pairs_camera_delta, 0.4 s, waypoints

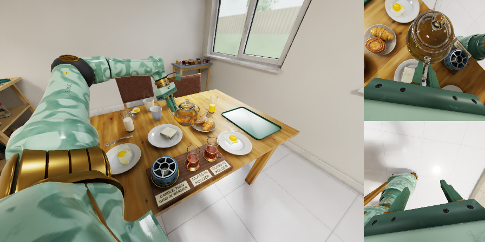R 461 392 24, 0 80 60, 75 39 -53, 78. L -40 -61 613, 37 86 36, -49 51 -71, 10. Base. Head 48 36. Camera 564, 0 -81 -59

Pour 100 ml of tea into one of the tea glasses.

R: position x=-1 y=+0 z=-1 rotation rx=+0.0 ry=+0.1 rz=-0.1 | L: position x=-1 y=-2 z=-2 rotation rx=-0.5 ry=+0.7 rz=-0.9 grip=-10 | base forward=+6 left=-3 turn_left=-1.5
